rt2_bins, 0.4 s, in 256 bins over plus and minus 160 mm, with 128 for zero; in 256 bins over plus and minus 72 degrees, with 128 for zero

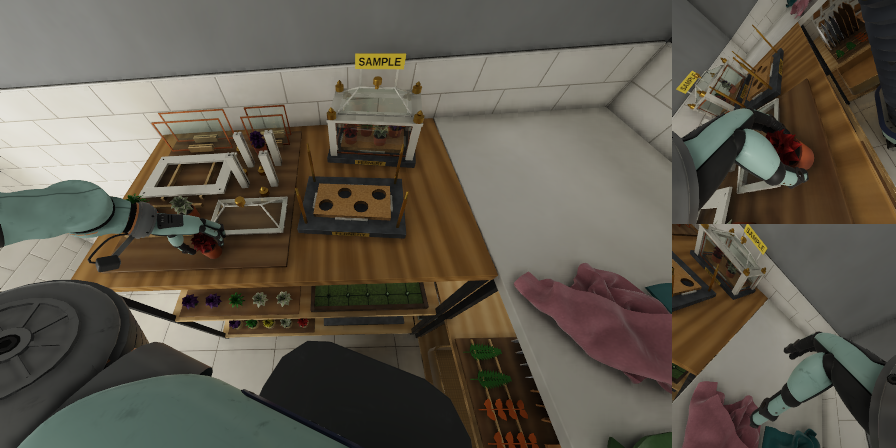R 428 -299 287, 0 0 -100, 98 20 0, 81, tips 13 -10 103, 18 89 104, 3 90 105. L 280 410 51, 0 0 -100, -70 71 0, 48, tips 13 -9 105, 20 -69 105, 5 -70 105. Base. Head 20 47. Camera 155 28 492, 50 23 -83, 34 -94 -6

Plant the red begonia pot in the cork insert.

0 128 128 128 128 128 128 0 128 128 128 128 128 128 128 128 128 128 128 124 128 128 128 160 128 122 127 128 130 127 128 130 127 128 128 128 128 128
